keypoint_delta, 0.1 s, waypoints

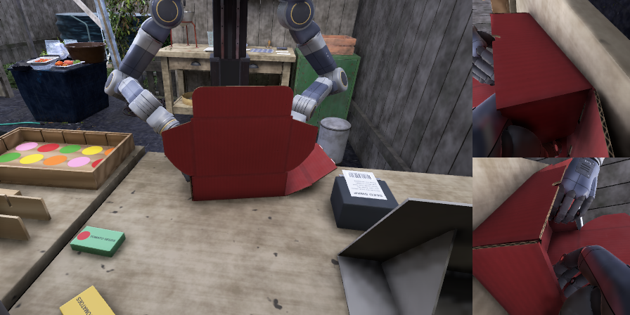R -91 397 604, 18 78 -60, 98 -14 11, 45, tips 15 17 124, 21 77 125, 4 77 125, -12 74 122, -27 76 109. L 119 419 640, 11 63 -77, 99 -4 10, 0, tips 14 -43 123, 20 -56 126, 4 -53 125, -12 -52 120, -28 -50 109. Base. Camera 445, 1 49 87, 100 -2 0

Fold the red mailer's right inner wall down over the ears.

R502516505501483484484489482t500505499i500495499m500498499r500496500l500496500 L501506500503501501494501500t507465480i500515494m501511495r500503499l500502500 B500500500
